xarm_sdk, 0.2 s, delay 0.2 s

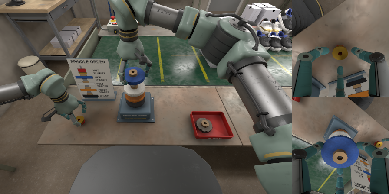R 510 56 1043, 0 0 -100, -1 100 0, 92, tips 0 -56 147, 47 27 147, -47 26 147. L 425 342 840, 0 0 -100, -1 100 0, 66, tips 0 41 147, 36 -21 147, -35 -20 146. Base. Head 0 50. Camera 103 3 1384, 64 0 -77, 0 -100 0
right.set_servo_cartesian([510.0, 55.7, 1043.5, -180.0, -0.2, -179.6])
right.set_gripper_position(552)
right.move_thumb(0.0, -55.5, 146.7)
right.move_index(46.7, 26.6, 146.8)
right.move_middle(-46.6, 25.6, 146.9)
left.set_servo_cartesian([425.1, 341.8, 839.8, 180.0, 0.0, -179.6])
left.set_gripper_position(394)
left.move_thumb(0.0, 40.9, 146.7)
left.move_index(35.7, -20.8, 146.5)
left.move_middle(-35.2, -20.3, 146.3)
base.move(0.0, 0.0, 0.0)
head.move(0.0, 50.0)

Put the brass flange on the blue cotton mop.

right.set_servo_cartesian([509.8, 56.1, 1039.4, -180.0, -0.1, -179.6])
right.set_gripper_position(465)
right.move_thumb(0.0, -43.2, 145.9)
right.move_index(24.5, 15.6, 143.8)
right.move_middle(-24.7, 16.1, 143.9)
left.set_servo_cartesian([425.1, 341.9, 836.5, 180.0, 0.0, -179.6])
left.set_gripper_position(393)
left.move_thumb(0.0, 40.4, 146.8)
left.move_index(35.8, -20.9, 146.4)
left.move_middle(-35.6, -20.8, 146.2)
base.move(-0.1, 0.0, 0.0)
head.move(0.0, 49.9)
